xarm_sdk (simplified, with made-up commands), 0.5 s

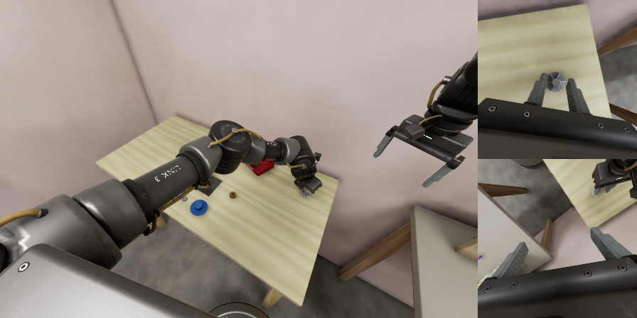R 558 -282 331, 0 0 -100, 64 77 0, 110. L 654 -116 55, 37 -30 -88, -64 -77 0, 34. Base. Camera 128 24 675, 68 21 -71, 30 -95 0
right.set_servo_cartesian([558.1, -281.9, 330.6, 179.9, 0.0, 139.9])
right.set_gripper_position(850)
left.set_servo_cartesian([653.8, -116.3, 55.0, -179.9, -28.6, -39.9])
left.set_gripper_position(261)
base.move(0.0, 0.0, 0.0)

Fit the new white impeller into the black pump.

right.set_servo_cartesian([558.1, -282.1, 330.6, 179.9, 0.0, 139.9])
left.set_servo_cartesian([653.2, -117.1, 30.5, -179.8, -28.6, -39.9])
base.move(0.1, 0.0, 0.0)
